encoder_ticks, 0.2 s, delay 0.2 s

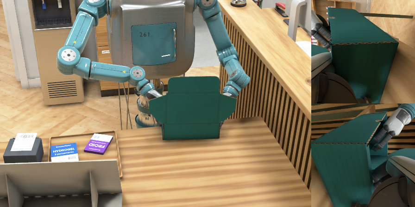R joints 65 32 -98 111 4 -46 15, 470 -22 857, 67 -9 -74, 15 99 2, 11, tips 15 35 123, 21 61 125, 4 60 123. L joints 9 22 -6 101 64 -60 -107, 492 197 829, 69 -8 -72, 7 100 -4, 3, tips 11 -41 122, 20 -59 124, 4 -60 124. Torso joints 329. Base. Camera 2027 -306 1913, -84 14 -52, 17 99 -1
2786,2411,932,3308,2091,1522,2224,11,15,35,123,21,61,125,4,60,123,2150,2303,1980,3197,2775,1368,835,3,11,-41,122,20,-59,124,4,-60,124,329,0,0,2048

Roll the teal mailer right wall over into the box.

2775,2407,933,3291,2081,1534,2226,11,16,35,123,21,61,125,5,60,123,2152,2300,1973,3173,2776,1370,821,0,19,-64,110,20,-43,117,5,-52,121,329,0,0,2048
